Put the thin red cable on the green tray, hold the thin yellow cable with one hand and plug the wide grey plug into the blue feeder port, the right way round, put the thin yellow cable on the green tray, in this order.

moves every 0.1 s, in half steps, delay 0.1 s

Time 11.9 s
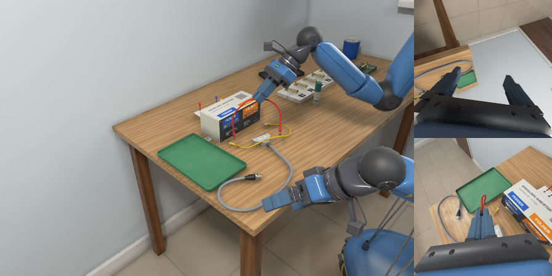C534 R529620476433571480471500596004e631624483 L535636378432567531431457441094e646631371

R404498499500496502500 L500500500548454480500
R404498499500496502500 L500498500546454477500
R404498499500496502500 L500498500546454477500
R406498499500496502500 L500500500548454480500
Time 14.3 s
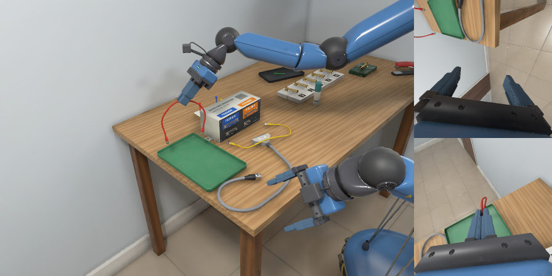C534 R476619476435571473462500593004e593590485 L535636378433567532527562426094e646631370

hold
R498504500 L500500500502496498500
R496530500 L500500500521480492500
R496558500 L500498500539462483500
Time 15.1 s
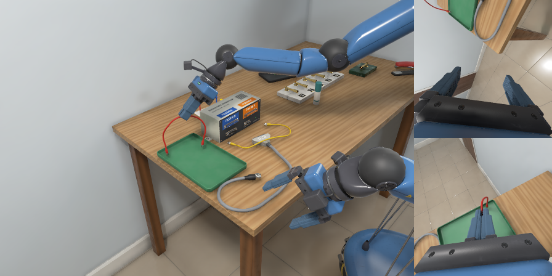C534 R477635473435571472461501592004e596595484 L535636378432567531560574470094e646631371

R548536447500488500500 L502498500548454480500
R553534440500486500500 L502498500546454479500
R553534440500486500500 L500498500546454479500
R553534442500486498500 L500500500546454479500
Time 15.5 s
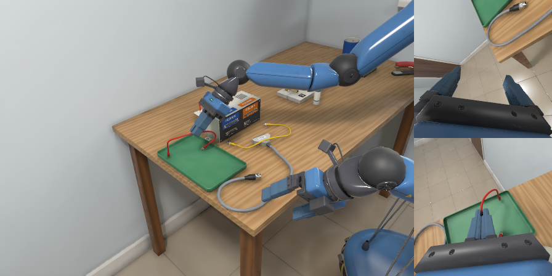C534 R488643461437571467453499588004e606606479 L535636378432567531573565521094e646631371

R546536449500486500500 L500500500548454478500
R540542455498488500500 L500500500548454480500
R533548464498492500500 L500500500546454479500
R526552472500494500500 L502500500546454477500
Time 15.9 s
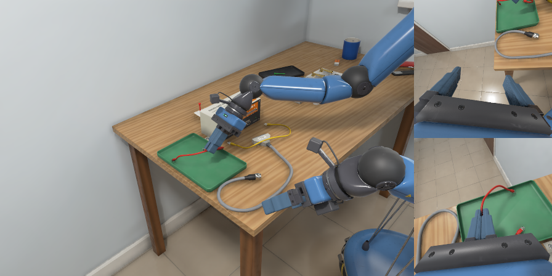C534 R498652450441571461445500583004e613612476 L535636378432567531566537565094e646631371

R522556476500494500500 L500498500548454480500
R520552479500494500520 L500498500544458481500
R513532489 L500500500527474488500
hold
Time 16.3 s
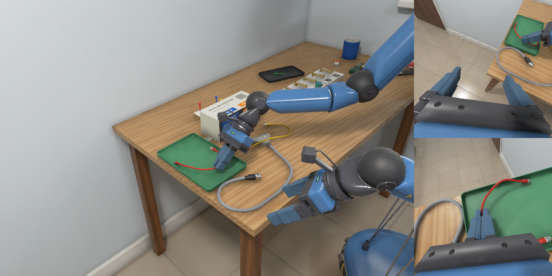C534 R502664445443571459441500581004e615614475 L535636378432567531543502590094e646631371

R500498500
hold
hold
hold
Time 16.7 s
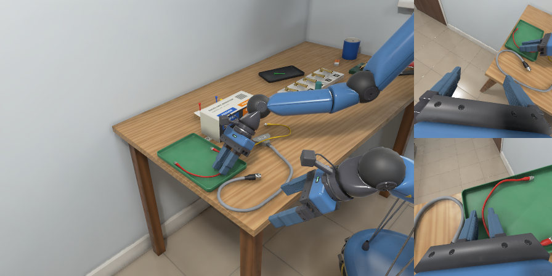C534 R502664445443571459441500581024e615614475 L535636378432566531542500591094e646631371

hold
R512464507500500500503
R523432516500500500504
R536432527500502500500 L502498500
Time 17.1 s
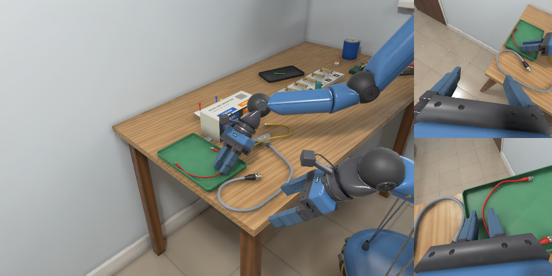C534 R504659446443571459441500581024e618616476 L534636378432567531542500591094e646631371

R547448536500506500500
R559466547500510500500
R570482555500512500500
R576488560500512498500
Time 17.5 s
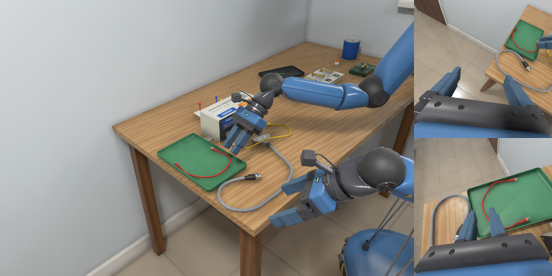C534 R515649455440571462446499584028e631624479 L535636378432566531542500591094e646631371

R578490560500512498500
R578492560500512500500
R578494560500512500500
R576500560500510500500
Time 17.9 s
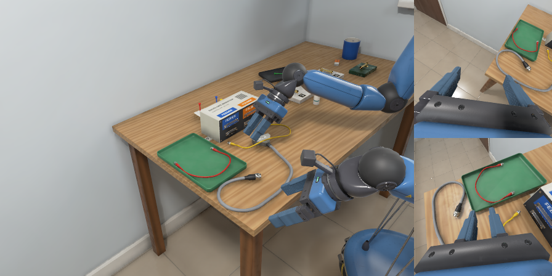C534 R533646468437571468454500589028e648629481 L535636378432566531542500591094e646631371

R574510560500508500500
R572520560
R572530558500502498500
R572534558
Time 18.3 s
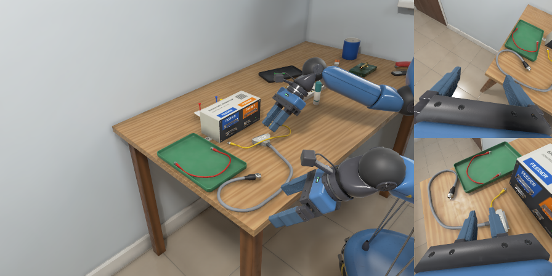C534 R549649482436571471458500591028e663632481 L535636378432566531542500591094e646631371

R566534553
R540520533
hold
hold
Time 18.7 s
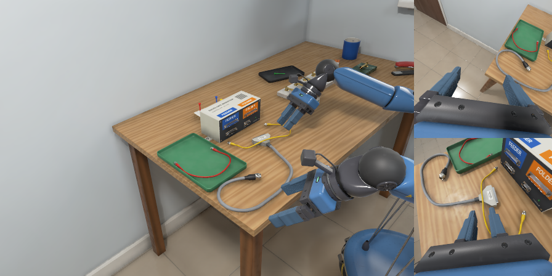C534 R560655491436571471459500591028e670632479 L535636378432566531542500591094e646631371

R498502500
R498504498500502500495
R487516491
R477530484500504500493
